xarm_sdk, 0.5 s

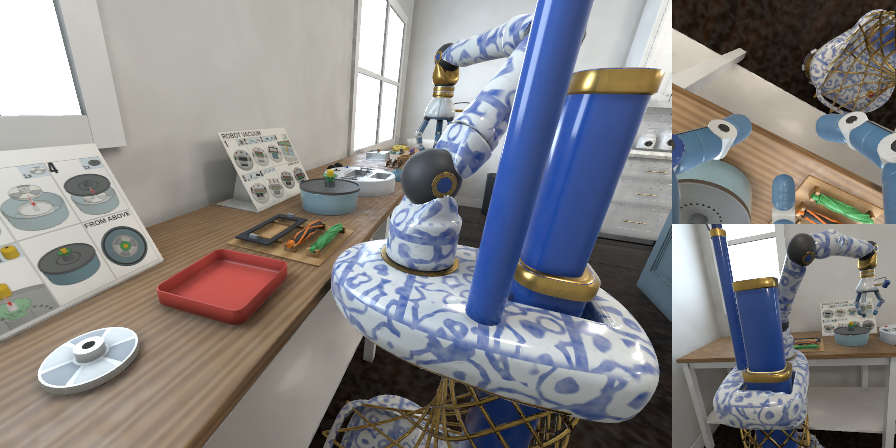R 96 -405 250, 0 0 -100, 0 100 0, 52, tips 0 -34 147, 29 17 147, -29 17 147. Base. Camera 11 597 360, 35 -86 -36, -92 -39 4
arm.set_servo_cartesian([95.7, -405.5, 249.7, -179.9, 0.0, -180.0])
arm.set_gripper_position(311)
arm.move_thumb(0.0, -34.4, 146.6)
arm.move_index(29.4, 16.9, 146.8)
arm.move_middle(-29.4, 16.6, 146.5)
base.move(0.0, 0.0, 0.0)

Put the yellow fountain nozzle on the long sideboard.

arm.set_servo_cartesian([214.0, -409.9, 240.5, -179.9, 0.0, -180.0])
arm.set_gripper_position(313)
arm.move_index(29.1, 17.4, 146.9)
arm.move_middle(-29.0, 17.4, 146.9)
base.move(0.1, -0.1, 0.0)
